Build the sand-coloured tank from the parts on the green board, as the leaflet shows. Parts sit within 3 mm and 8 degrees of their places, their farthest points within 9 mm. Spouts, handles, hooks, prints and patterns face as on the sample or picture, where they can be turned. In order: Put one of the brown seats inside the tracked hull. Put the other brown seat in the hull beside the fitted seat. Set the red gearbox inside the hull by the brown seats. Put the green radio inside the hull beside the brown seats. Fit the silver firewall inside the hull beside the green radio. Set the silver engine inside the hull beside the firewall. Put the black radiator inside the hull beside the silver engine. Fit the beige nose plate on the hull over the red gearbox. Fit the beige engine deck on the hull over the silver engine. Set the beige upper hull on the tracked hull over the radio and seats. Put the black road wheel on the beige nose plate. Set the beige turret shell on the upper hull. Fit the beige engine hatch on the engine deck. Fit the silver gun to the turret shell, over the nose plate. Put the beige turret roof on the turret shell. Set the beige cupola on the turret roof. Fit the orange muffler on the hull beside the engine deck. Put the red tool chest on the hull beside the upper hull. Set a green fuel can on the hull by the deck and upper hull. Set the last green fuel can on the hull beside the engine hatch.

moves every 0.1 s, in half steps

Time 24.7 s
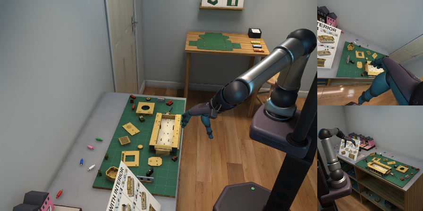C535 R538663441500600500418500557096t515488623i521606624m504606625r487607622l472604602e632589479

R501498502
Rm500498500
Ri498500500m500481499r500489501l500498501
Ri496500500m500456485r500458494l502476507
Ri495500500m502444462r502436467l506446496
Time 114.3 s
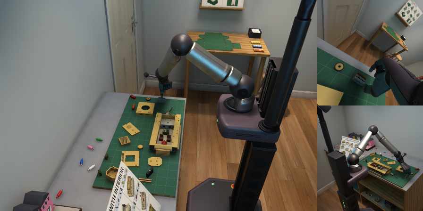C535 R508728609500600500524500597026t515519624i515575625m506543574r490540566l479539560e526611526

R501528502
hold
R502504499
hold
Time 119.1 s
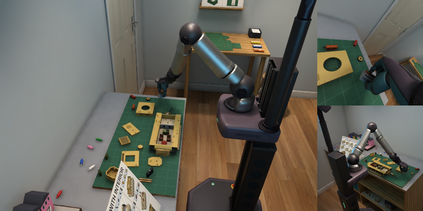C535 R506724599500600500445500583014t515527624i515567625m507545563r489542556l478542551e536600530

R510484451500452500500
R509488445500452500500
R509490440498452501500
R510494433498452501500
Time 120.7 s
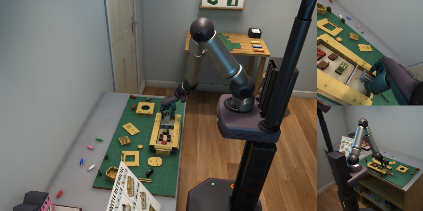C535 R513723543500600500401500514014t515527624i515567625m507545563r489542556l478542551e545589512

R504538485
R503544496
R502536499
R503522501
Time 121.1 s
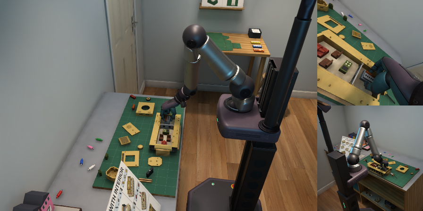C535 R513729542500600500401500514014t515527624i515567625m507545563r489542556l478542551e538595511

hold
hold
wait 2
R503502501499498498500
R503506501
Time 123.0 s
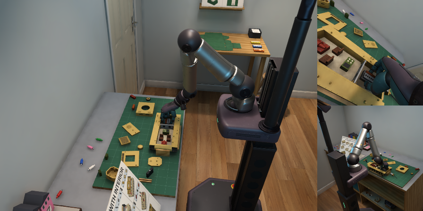C535 R514734542501600499401501513014t515527624i515567625m507545563r489542556l478542551e533601512

Rt500513497i502488498r500501500
Rt500505499i501495499
Rt500499500i500501500r500499500
R503488501t500498500r500499500
R503472501t500499500
R503454501
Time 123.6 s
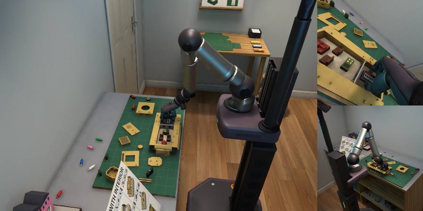C535 R514733542501600499401501512017t515526624i515569625m507545563r490542556l478542551e534599512

R502442499t500497500i500502500
R498446486500496500500t500486500i500512500m500499505r500498502l500500502
R492458469502490499500i500513500m500499506r500499506l501498505
R482472440502482499500i500510500m500500506r500500505l501497505
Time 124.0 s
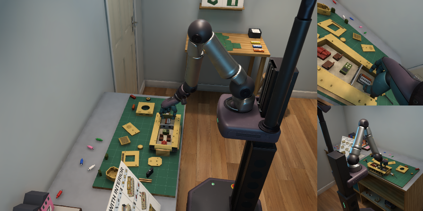C535 R513724540501600499401501511030t515516624i515578625m507544566r490540558l478541553e544590511

R474484413500474500500m500500506r500500504l501498505
R469492393500466500500m500499505r500500502l500500503e520488453
R469496384500460500500m500499504r500500502l500500502e513494454
R468498382500456500500m500499503r500500502l500500502e512498459
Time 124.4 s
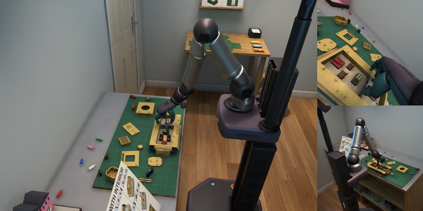C535 R509722527501600500400501496036t515512624i515582625m507544572r490541563l478540558e548587504

R467498380498454501500r500500502e510498466
R468498382498454501500r500500502e507500472
R468498382498454501500
R467498380499454503500
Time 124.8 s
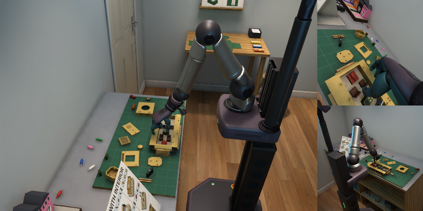C535 R502722504501600500405501468036t515511624i515582625m507543574r490541565l478539559e549587499

R468498382500454500500r500499501
R467498380500454500500
R466498383500456500500
R465498379498458501500e484516481
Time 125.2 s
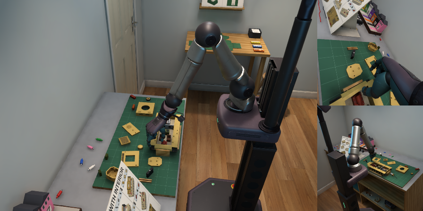C535 R497722484501600501417502444036t515511624i515582625m507543574r490540566l478539559e548588497

R466500377498462501500e481520478
R467502380498462501500
R471508392499462503500
R477512418499464503500
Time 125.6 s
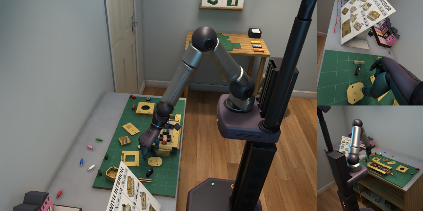C535 R491723464501600501432501427036t515511624i515582625m507543574r490540566l478539559e545592494

R484518443498470501500
R492526469498480501500
R498532486
R501528497
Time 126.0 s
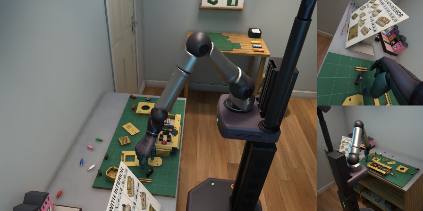C535 R488727457500600501443501418036t515511624i515582625m507543574r490540566l478539559e540597493

hold
R501504502500500500500
R504500503
hold
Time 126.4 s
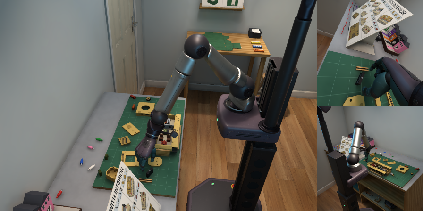C535 R488729457500600501443501418036t515511624i515582625m507543574r490540566l478539559e538599492

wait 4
R502498504
hold
hold
hold
R507510497
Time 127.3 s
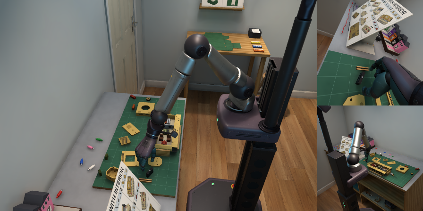C535 R488729457501600501443501418036t515511624i515582625m507543574r490540566l478539559e538599492

R514520491499502503500
R515530490
R514530493
R507528497
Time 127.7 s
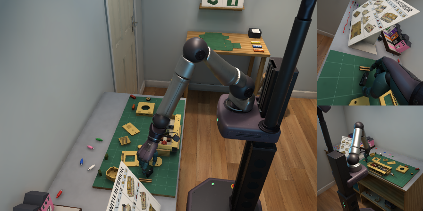C535 R490734455500600500442500418036t515511624i515582625m507543574r490540566l478539559e537601490

R504524500
R503516501
hold
hold
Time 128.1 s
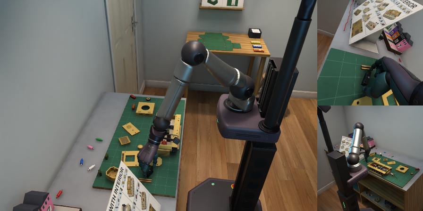C535 R490737455500600500442500419036t515511624i515582625m507543574r490540566l478539559e535604488

Rt500506500i500494500
Rt500501500i500497500
Rt501506500i501494500m500500499r500500499l501500499
Rt500504500i500496500m500501500r500501500l501500500
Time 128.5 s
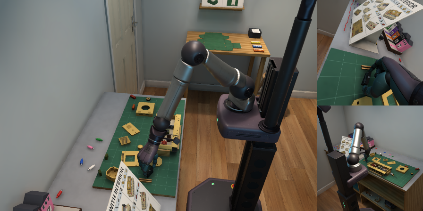C535 R490737455500600500442500418029t515515624i515577625m507543574r490540566l479539559e535604488

Rt500509500i500496500
Rt500504500i500496500
Rt501500500i500499500
Rt501504499i501492499m500500498r500500499l500500499
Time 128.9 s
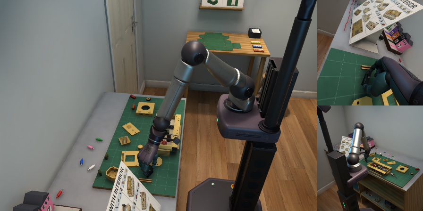C535 R490737455500600500442500418026t515518624i515575625m507544574r490541566l479539559e535604488

Rt501511498i502487498m500500497r500500497l500500497
Rt501515497i502485497m500500497
Rt500515497m500500497r500500497
Rt500516497i501485497m500500497r500500497l501501498
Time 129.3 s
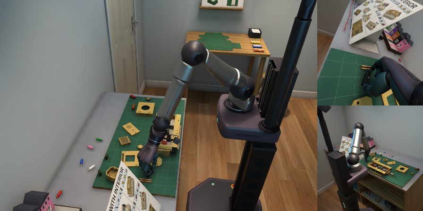C535 R490737455500600500442500418024t515519624i516573625m507544571r490540563l479540556e535604488

Rm500500497l501501498
Rt501516497m500500497r500500497l501501498
Rm500500497r500500497l500500498
hold
Rm500500497r500501497l500500498
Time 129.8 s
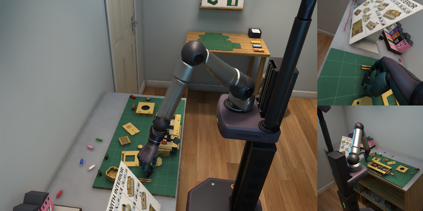C535 R490737455500600500442500418024t515519624i515573625m507544566r490540559l479540553e535604488

R503490501
R503472501
R504448509500504500500m500501498r500501499l500501499
R509424523500512500500
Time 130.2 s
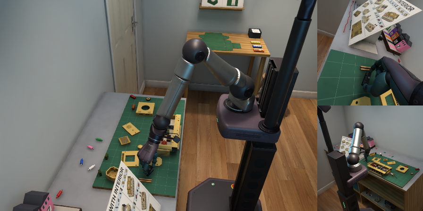C535 R490734455500600500442500419024t515519624i515573625m507544564r490541557l479541552e537601489

R513414545500524500500
R519418568500534500500r499501499
R524434593500540500500e566440526
R528454611499542498500e557452522
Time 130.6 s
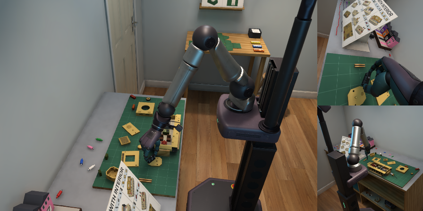C535 R492722463499600500431500427025t515519624i515573625m507545563r490542556l478542551e548590495

R532472622499542498500e545464521
R534486628500540500500
R536494631500538500500
R534498632500538500500
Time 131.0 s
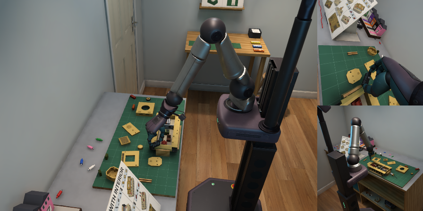C535 R498717485500600500415500448024t515519624i515573625m507545563r490542556l478542551e554585499

R534498632500538500500
R534498632500540500500
R534498632500540500500
R537500633502538499500e497498530
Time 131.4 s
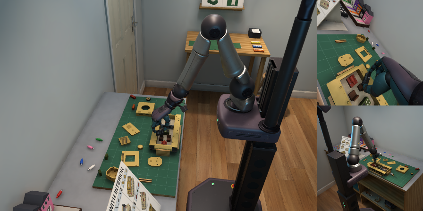C535 R503717507500600499405500468024t515519624i515573625m507545563r490542556l478542551e555583505

R536500631502538499500
R536500631502536499500
R536500631500534500500
R536504631500532500500
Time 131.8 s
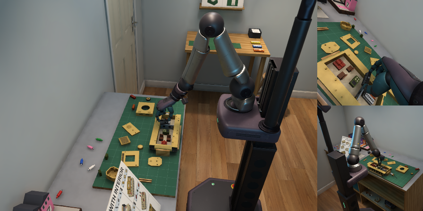C535 R508717526500600500401500486024t515519624i515573625m507545563r490542556l478542551e554583511

R533508626500530500500
R530514614500532500500
R525524590500528500500e461530530
R518536560503524501500e448540516
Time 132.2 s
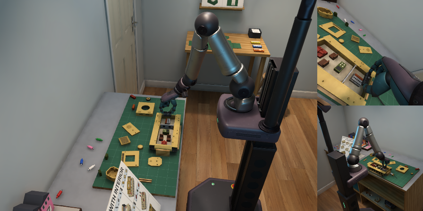C535 R513719548500600499400500506024t515519624i515573625m507545563r490542556l478542551e549586519

R509544533503516501500e442546508
R505546515e444546507
R504540505e455540504
Re472526502
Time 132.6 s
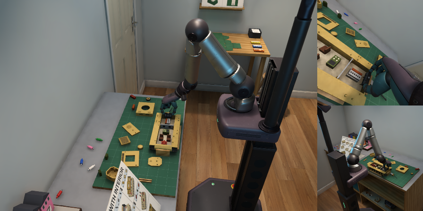C535 R514727552500600500401500513024t515519624i515573625m507545563r490542556l478542551e540593521

hold
hold
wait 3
R500500500
hold
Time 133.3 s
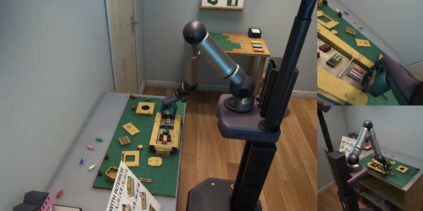C535 R515728552500600501401500513024t515519624i515573625m507545563r490542556l478542551e539595521

hold
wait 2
R504502500
R506504499498502501500
R506508499
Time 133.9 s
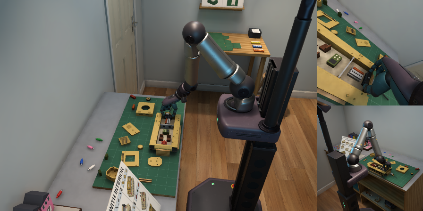C535 R515729552499600500401499514024t515519624i515573625m507545563r490542556l478542551e538595521

R504508500
R503510501
R503510501
R502510499
